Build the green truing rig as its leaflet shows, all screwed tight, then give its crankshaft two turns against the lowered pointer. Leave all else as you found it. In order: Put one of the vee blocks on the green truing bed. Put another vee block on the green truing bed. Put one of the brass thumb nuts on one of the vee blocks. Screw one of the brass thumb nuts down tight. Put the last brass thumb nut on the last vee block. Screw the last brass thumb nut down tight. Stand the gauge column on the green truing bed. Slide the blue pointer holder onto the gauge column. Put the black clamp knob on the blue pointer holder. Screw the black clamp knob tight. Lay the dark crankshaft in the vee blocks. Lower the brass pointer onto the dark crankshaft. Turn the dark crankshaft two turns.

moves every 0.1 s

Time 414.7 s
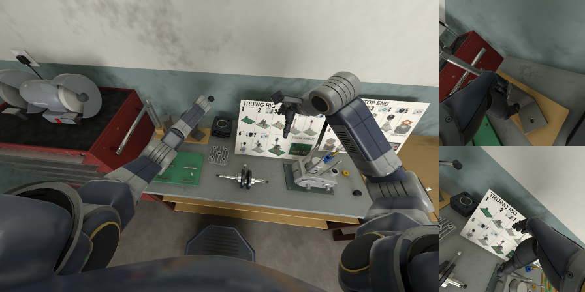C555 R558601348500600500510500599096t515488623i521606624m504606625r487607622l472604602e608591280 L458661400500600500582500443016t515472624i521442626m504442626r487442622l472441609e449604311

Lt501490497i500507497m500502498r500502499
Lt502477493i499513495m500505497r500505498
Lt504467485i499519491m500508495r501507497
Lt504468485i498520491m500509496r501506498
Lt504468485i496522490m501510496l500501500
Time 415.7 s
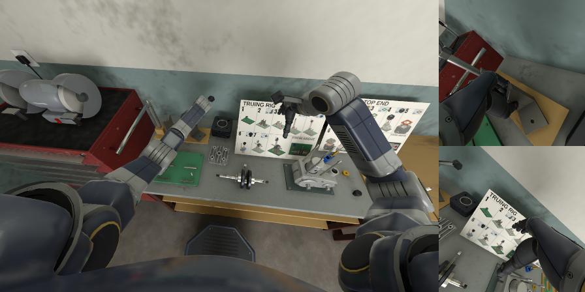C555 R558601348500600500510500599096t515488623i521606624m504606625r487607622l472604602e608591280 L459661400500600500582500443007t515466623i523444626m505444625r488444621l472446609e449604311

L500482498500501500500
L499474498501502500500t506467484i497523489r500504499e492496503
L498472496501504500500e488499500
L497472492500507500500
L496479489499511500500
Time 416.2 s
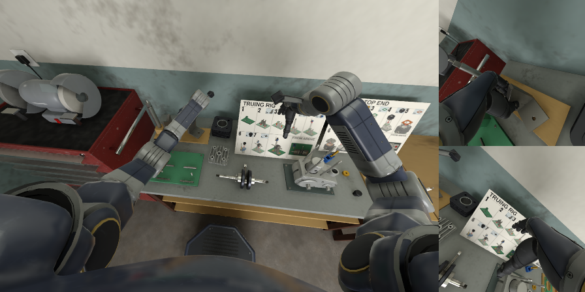C555 R558601347500600500510500599096t515488623i521606624m504606625r487607622l472604602e608591279 L458650398499600500576501436007t516466623i520444626m505445624r488447621l472446609e444605309

L495487487500515499500
L495493485500516499500
L495494484500517499500
L495494484500517499500
L495494484499517500500
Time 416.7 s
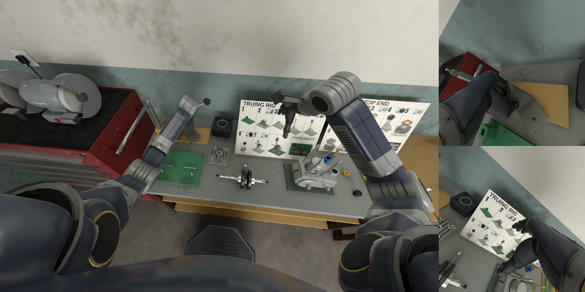C555 R558601348500600500510500599096t515488623i521606624m504606625r487607622l472604602e608591280 L455649390500600500553500415007t516466623i520444626m505445624r488447621l472446609e435615299

L496493485499517500500
L495493484500517499500t503466483i500524488m500507496
L495494484500517499500
L495494484500517499500e488506484
L495494484500517499500e488505486
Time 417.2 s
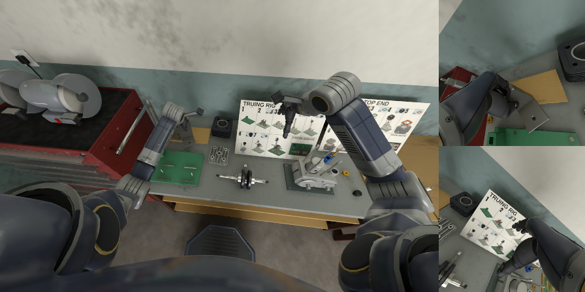C555 R558601348500600500510500599096t515488623i521606624m504606625r487607622l472604602e608591280 L452648382500600500522499402007t516466623i520444626m504445624r488447621l472446609e428621288

L495494484499517500500e490505487
L496494484499517500500m500507497r500501500e492504488
L496494485499517500500e492502488
L495495484499517500500e492502489
L495494484499517500500e493502490
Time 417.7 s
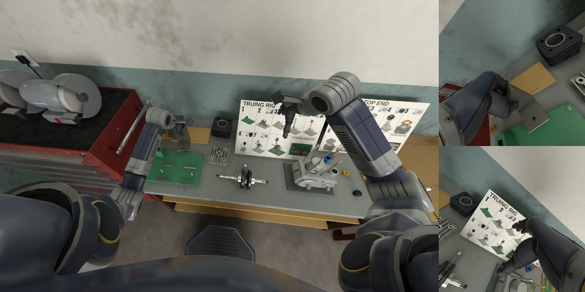C555 R558601348500600500510500599096t515488623i521606624m504606625r487607622l472604602e608591280 L450647374500600499489499401007t516466623i520444626m504445625r487447621l472446609e424623280

L495494484499517500500e493501491
L495494484499517500500e493500493
L496495486499515500500e493500495
L497495488499513500500e494499497
L498495491499509500500e495498499
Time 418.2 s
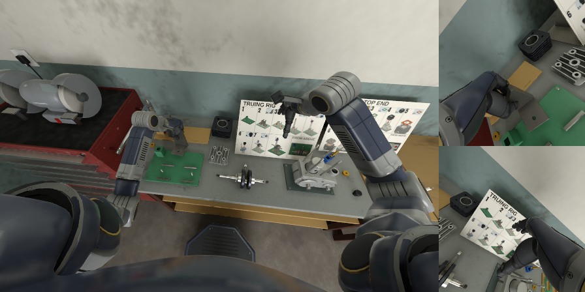C555 R558601348500600500510500599096t515488623i521606624m504606625r487607622l472604602e608591280 L447647367499600498462498408007t516466623i520444626m504445625r487446621l472446609e422625275

L499495494499505500500e496498500
Le497498502
L500495498
Lt502466483r500501500
hold
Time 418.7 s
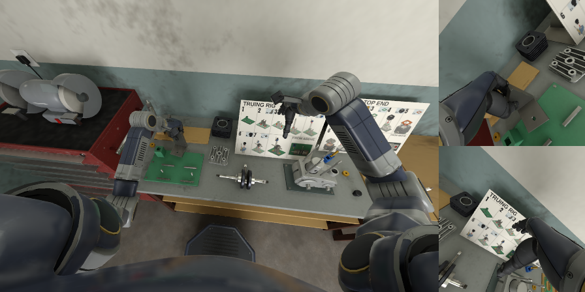C555 R558601348500600500510500599096t515488623i521606624m504606625r487607622l472604602e608591280 L447647366499600498459498409007t515466623i520444626m504445625r487446622l472446609e421624274

hold
Le490495502
Le481491502
Le475487503
Le467482504
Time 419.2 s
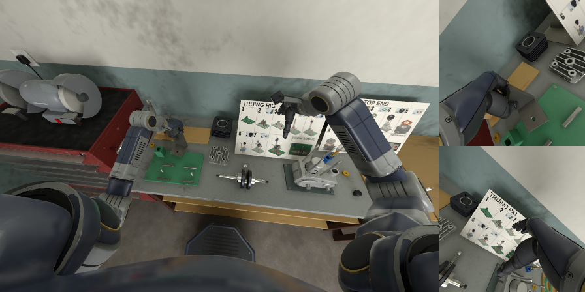C555 R558601348500600500510500599096t515488623i521606624m504606625r487607622l472604602e608591280 L447646366499600498459498409007t515466623i520444626m504445625r487446622l472446609e416622274

Le473484504
Le482488504
hold
hold
hold
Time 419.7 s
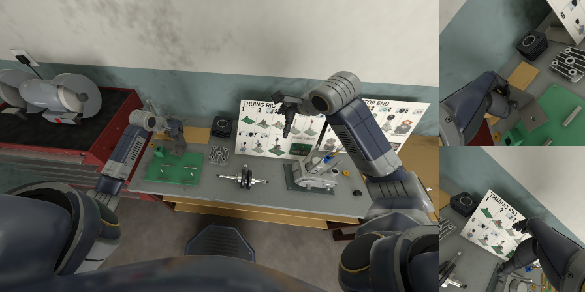C555 R558601348500600500510500599096t515488623i521606624m504606625r487607622l472604602e608591280 L447646366499600498460498409007t515466623i520444626m504445625r487446622l472446609e409617275

L500496497500503500500
L499495495500505500500
L497495491499508500500
L497494487499512500500
L496494485500515500500e491495495
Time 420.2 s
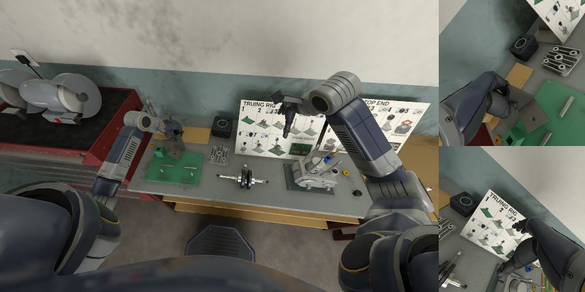C555 R558601348500600500510500599096t515488623i521606624m504606625r487607622l472604602e608591280 L446646362499600498446498416007t515466623i520444626m504445625r487446622l472446609e407617273

L496494484500517501500e490494496
L495494484499518501500e491494498
L495494483499518500500e491494499
L495495483499518500500e491494498
L495495483499518501500e492493500
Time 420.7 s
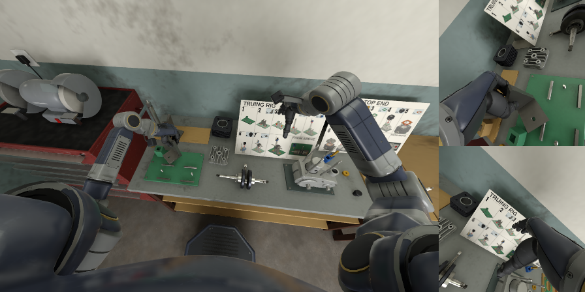C555 R558601348500600500510500599096t515488623i521606624m504606625r487607622l472604602e608591280 L443645354498600498420497439007t515466623i520444626m504445625r487446622l472446609e403615270

L495494484499518501500e492493501
L495494484499518500500e492493501
L496494483499518500500e492493501
L496494483499517501500e493493502
L495495483499517501500e493493502
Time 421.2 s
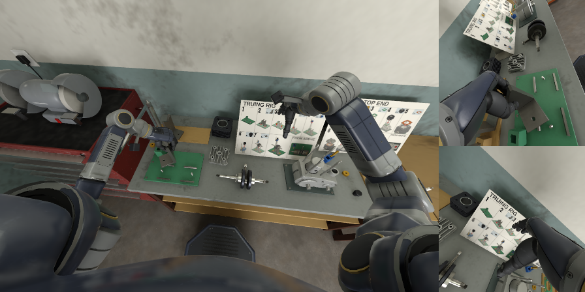C555 R558601348500600500510500599096t515488623i521606624m504606625r487607622l472604602e608591280 L440644345497600498405496469007t515466623i520444626m504445625r487446622l472446609e400613269

L495495483499518501500e493493502
L496494484500518501500e493493503
L496494484500518501500e493493503
L496494483499518501500e494493503
L495495483499517501500e495493502
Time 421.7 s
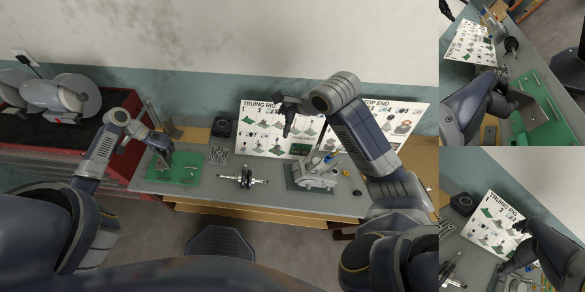C555 R558601348500600500510500599096t515488623i521606624m504606625r487607622l472604602e608591280 L437644337496600499400496504007t515466623i520444626m504445625r487446622l472446609e397610270

L496497485500515501500e495494501
L497501487500513500500e497497501
L498505490499510501500e499499501
L499508493499506501500
L500506497500503501500
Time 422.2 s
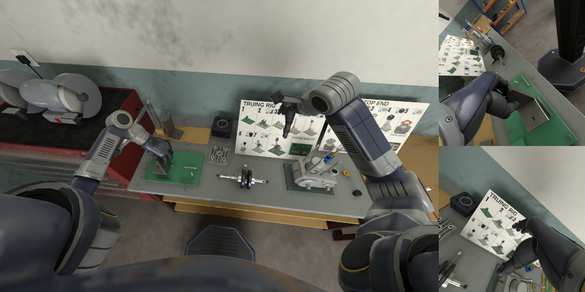C555 R558601348500600500510500599096t515488623i521606624m504606625r487607622l472604602e608591280 L436648332495600500403496522007t515466623i520444626m504445625r487446622l472446609e396609269

L501504498
hold
hold
hold
hold
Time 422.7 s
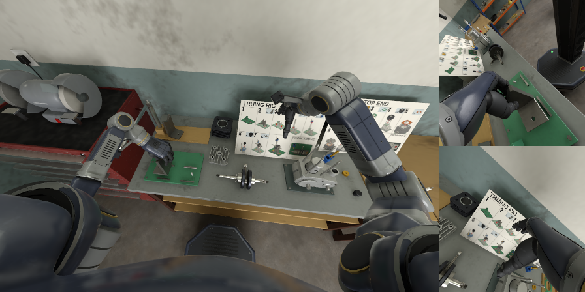C555 R558601348500600500510500599096t515488623i521606624m504606625r487607622l472604602e608591280 L436649332495600500403495523007t515466623i520444626m504445625r487446622l472446609e397610269

hold
L501495499i499525487
hold
hold
hold
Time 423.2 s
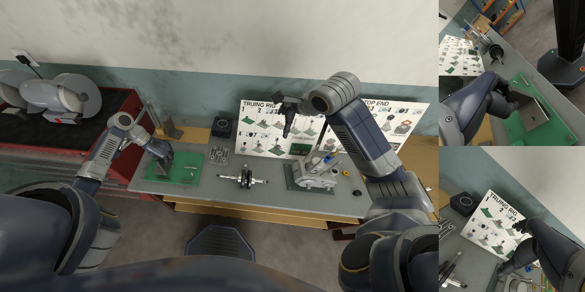C555 R558601348500600500510500599096t515488623i521606624m504606625r487607622l472604602e608591280 L436649332495600500403495523007t515467623i521444626m504445625r487445622l472446609e397610269

L502497499501500501500
L502499498502499501500
L502501498502498501500
L502501498502498501500
L502501498502498501500
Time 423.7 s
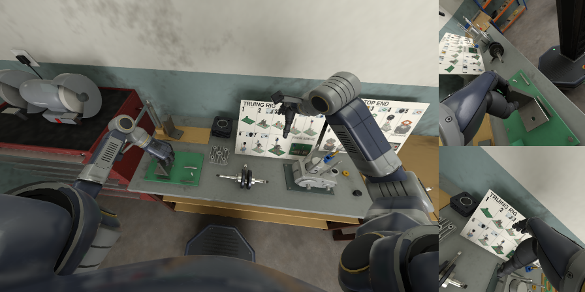C555 R558601348500600500510500599096t515488623i521606624m504606625r487607622l472604602e608591280 L437651332494600502402494520007t515467623i521444626m504445625r487445622l472446609e398611267

L502501498502498501500
L502501498502499501500
L502501498
L502502498501499501500
L501502499
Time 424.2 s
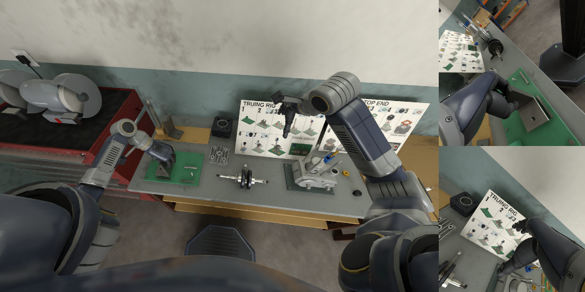C555 R558601348500600500510500599096t515488623i521606624m504606625r487607622l472604602e608591280 L437655332493600504402493518007t515466623i521444626m504445625r487445622l472446609e399613265

L501501499e498498501
L501500499
L500500498
L501501498
L501501499
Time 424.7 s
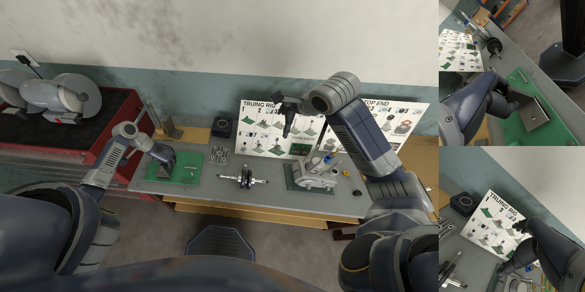C555 R558601348500600500510500599096t515488623i521606624m504606625r487607622l472604602e608591280 L437658332493600504402493518007t515466623i521444626m504445625r487445622l472446609e399613264

L501501499
L501501498
L501500498
L501500499
L501500499
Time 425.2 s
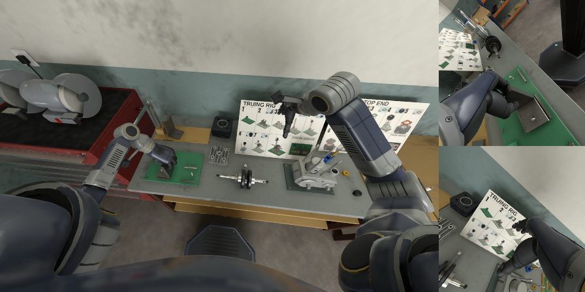C555 R558601348500600500510500599096t515488623i521606624m504606625r487607622l472604602e608591280 L437660332493600504402493518007t515466623i521444626m504445625r487445622l472446609e400614264

L501500498
hold
hold
L501496499
hold
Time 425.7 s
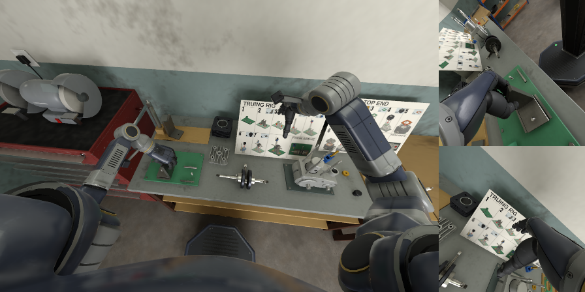C555 R558601348500600500510500599096t515488623i521606624m504606625r487607622l472604602e608591280 L437660332493600504402492518007t515467623i521444625m504445625r487445622l472446609e400614264

hold
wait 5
L501499499t503471487i499521490m500505498
L501500499t501487496i500509497m500502499r500501500
L500501499t500501500i500499500m500499500r500499500
L500501499t500502500i501498500m500498500r500498500l500498500
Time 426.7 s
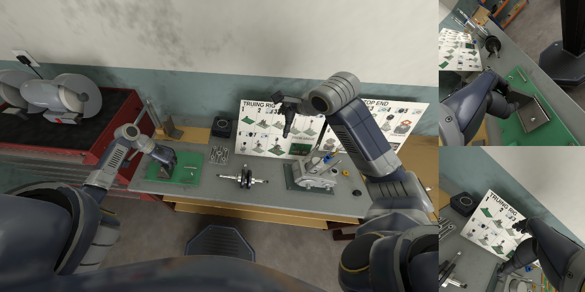C555 R558601348500600500510500599096t515488623i521606624m504606625r487607622l472604602e608591281 L437660332493600505402492518010t515469624i521443626m504444625r487445622l472446609e400614265

Lt500502500i500497500m500497500r500496500l500496500
Lt500503500i500496500m500496500r500495500l500495500
Lt500506500i500491500m500492500r500492499l500488500
Lm500493501r500491500
Lt500501501i500495500m500495501
